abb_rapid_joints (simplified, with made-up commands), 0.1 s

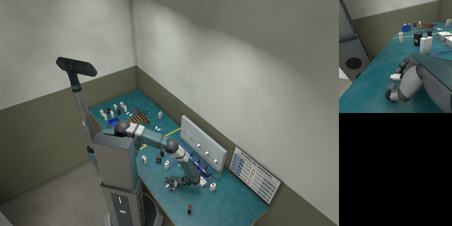R joints 92 96 59 84 -117, 12 -320 5, -52 56 -64, 74 68 0, 18, tips 17 23 106, 17 70 108, 6 43 74. Torso joints 819. Base. Camera -990 -551 1617, 74 17 -65, 23 -97 1
MoveAbsJ [91.9,95.6,58.9,84.5,-116.8], v10, fine, tool0;
g_MoveTo 18.2;
Set_thumb [16.7,23.5,106.4];
Set_index [17.1,70.2,107.9];
Set_middle [6.2,43.3,74.2];
Set_torso [818.8];
Set_base [0.0,0.0,0.0];

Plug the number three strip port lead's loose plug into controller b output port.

MoveAbsJ [92.3,96.4,56.9,85.7,-116.9], v80, fine, tool0;
g_MoveTo 18.8;
Set_thumb [16.7,23.4,106.4];
Set_index [17.0,70.7,108.0];
Set_middle [6.1,44.0,74.2];
Set_base [0.1,0.0,0.0];
